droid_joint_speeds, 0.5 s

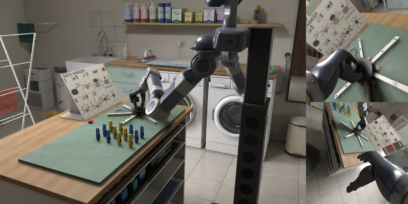R joints 106 43 -50 111 86 -116 -53, 270 -402 172, 0 0 -100, 71 71 0, 96, tips 15 -12 123, 21 106 124, 4 106 125, -13 107 122, -28 104 102. L joints 6 44 -57 85 13 -80 41, 536 -32 73, 1 0 -100, -98 22 -1, 16, tips 15 -25 125, 15 -67 125, 6 -45 65, -10 -42 57, -22 -41 52. Torso joints 613. Base. Camera -248 1390 603, 42 -86 -30, -90 -43 -1

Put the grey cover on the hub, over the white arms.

[0.00, 0.00, 0.00, 0.00, 0.00, 0.00, 0.00, 0.00, 0.000, 0.000, 0.000, 0.000, 0.000, 0.000, 0.000, 0.000, 0.000, 0.000, 0.000, 0.000, 0.000, 0.000, 0.000, 0.03, -0.04, -0.07, -0.05, -0.02, 0.10, 0.03, 0.99, 0.000, 0.000, 0.000, 0.000, 0.000, 0.000, 0.000, 0.000, 0.000, 0.000, 0.000, 0.000, 0.000, 0.000, 0.000, 0.000, 0.000, 0.000, 0.000]
